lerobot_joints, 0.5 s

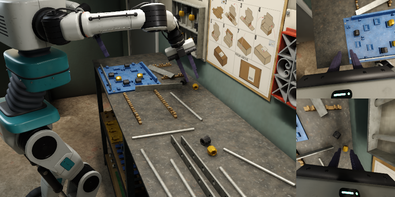R joints 98 44 -113 84 -106 71 -2, 599 -353 61, 28 -26 -92, 67 -63 39, 36. L joints 99 52 -107 116 -105 62 43, 493 181 84, 34 -15 -93, -42 -91 0, 36. Torso joints 332. Base. Camera -365 -1151 552, 59 68 -43, 75 -67 -2
{"right_j1.pos": 97.9, "right_j2.pos": 44.2, "right_j3.pos": -112.8, "right_j4.pos": 83.6, "right_j5.pos": -105.9, "right_j6.pos": 71.0, "right_j7.pos": -2.5, "right_grip.pos": 28, "left_j1.pos": 98.7, "left_j2.pos": 52.0, "left_j3.pos": -106.9, "left_j4.pos": 115.8, "left_j5.pos": -104.6, "left_j6.pos": 62.1, "left_j7.pos": 43.1, "left_grip.pos": 28, "t1.pos": 332.3, "forward.pos": 0.0, "left.pos": 0.0, "turn_left.pos": 0.0}

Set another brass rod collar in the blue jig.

{"right_j1.pos": 93.4, "right_j2.pos": 42.4, "right_j3.pos": -113.3, "right_j4.pos": 78.0, "right_j5.pos": -106.8, "right_j6.pos": 66.8, "right_j7.pos": -4.7, "right_grip.pos": 28, "left_j1.pos": 98.7, "left_j2.pos": 52.0, "left_j3.pos": -106.9, "left_j4.pos": 115.8, "left_j5.pos": -104.6, "left_j6.pos": 62.1, "left_j7.pos": 43.1, "left_grip.pos": 28, "t1.pos": 332.3, "forward.pos": 0.0, "left.pos": 0.0, "turn_left.pos": 0.0}
